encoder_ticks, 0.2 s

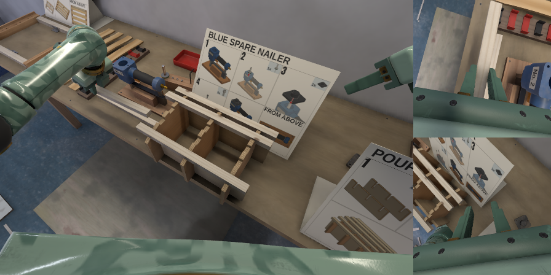R joints 121 76 -108 128 -114 80 2, 422 -309 330, 42 23 -88, 48 -88 0, 33. L joints 61 36 -54 68 68 -107 -61, 590 387 146, 23 41 -89, 89 -46 1, 21. Torso joints 398. Base. Head 3 57. Camera 103 -20 604, 55 4 -84, 5 -100 -2
3422,2917,824,3501,746,2953,2065,33,2737,2462,1430,2817,2822,827,1354,21,398,0,0,2048,2081,2700

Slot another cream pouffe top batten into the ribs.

3422,2917,824,3502,746,2953,2066,33,2742,2478,1449,2956,2936,650,1490,0,398,0,0,2048,2081,2700
